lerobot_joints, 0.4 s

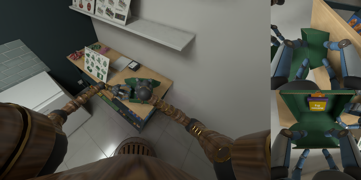R joints 43 32 -96 132 -9 -102 13, 605 -18 229, 75 0 -66, 47 70 54, 84, tips 0 -54 180, 53 0 179, 0 49 179, -49 0 179. L joints 67 46 -101 82 119 -64 -50, 611 122 59, -2 -93 -37, -70 27 -66, 80, tips 0 50 179, 50 0 179, 0 -50 179, -50 0 179. Torso joints 508. Base. Head 5 55. Camera 108 8 861, 57 5 -82, 9 -100 0
{"right_j1.pos": 43.2, "right_j2.pos": 32.3, "right_j3.pos": -95.7, "right_j4.pos": 132.5, "right_j5.pos": -9.2, "right_j6.pos": -101.6, "right_j7.pos": 13.2, "right_grip.pos": 43, "right_thumb_x.pos": 0.0, "right_thumb_y.pos": -54.1, "right_thumb_z.pos": 180.0, "right_index_x.pos": 52.7, "right_index_y.pos": -0.4, "right_index_z.pos": 179.4, "right_middle_x.pos": -0.1, "right_middle_y.pos": 49.0, "right_middle_z.pos": 178.6, "right_ring_x.pos": -49.4, "right_ring_y.pos": 0.2, "right_ring_z.pos": 178.7, "left_j1.pos": 67.3, "left_j2.pos": 46.3, "left_j3.pos": -101.1, "left_j4.pos": 81.7, "left_j5.pos": 119.4, "left_j6.pos": -63.6, "left_j7.pos": -50.5, "left_grip.pos": 41, "left_thumb_x.pos": 0.0, "left_thumb_y.pos": 49.8, "left_thumb_z.pos": 179.0, "left_index_x.pos": 50.4, "left_index_y.pos": 0.0, "left_index_z.pos": 179.0, "left_middle_x.pos": 0.3, "left_middle_y.pos": -49.8, "left_middle_z.pos": 179.0, "left_ring_x.pos": -49.6, "left_ring_y.pos": -0.2, "left_ring_z.pos": 178.8, "t1.pos": 507.7, "forward.pos": 0.0, "left.pos": 0.0, "turn_left.pos": 0.0, "pan.pos": 4.9, "tilt.pos": 55.0}

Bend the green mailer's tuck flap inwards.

{"right_j1.pos": 60.8, "right_j2.pos": 39.9, "right_j3.pos": -106.9, "right_j4.pos": 140.4, "right_j5.pos": 3.5, "right_j6.pos": -93.2, "right_j7.pos": 16.3, "right_grip.pos": 41, "right_thumb_x.pos": 0.0, "right_thumb_y.pos": -50.4, "right_thumb_z.pos": 178.9, "right_index_x.pos": 50.5, "right_index_y.pos": -0.3, "right_index_z.pos": 178.4, "right_middle_x.pos": -0.1, "right_middle_y.pos": 49.4, "right_middle_z.pos": 178.6, "right_ring_x.pos": -49.5, "right_ring_y.pos": -0.2, "right_ring_z.pos": 178.8, "left_j1.pos": 67.6, "left_j2.pos": 47.7, "left_j3.pos": -101.2, "left_j4.pos": 83.1, "left_j5.pos": 118.9, "left_j6.pos": -63.3, "left_j7.pos": -48.8, "left_grip.pos": 39, "left_thumb_x.pos": 0.0, "left_thumb_y.pos": 49.6, "left_thumb_z.pos": 178.9, "left_index_x.pos": 46.3, "left_index_y.pos": 3.7, "left_index_z.pos": 178.1, "left_middle_x.pos": -3.0, "left_middle_y.pos": -46.4, "left_middle_z.pos": 178.6, "left_ring_x.pos": -50.1, "left_ring_y.pos": -0.2, "left_ring_z.pos": 179.1, "t1.pos": 507.3, "forward.pos": -0.1, "left.pos": 0.1, "turn_left.pos": 0.0, "pan.pos": 4.9, "tilt.pos": 55.0}
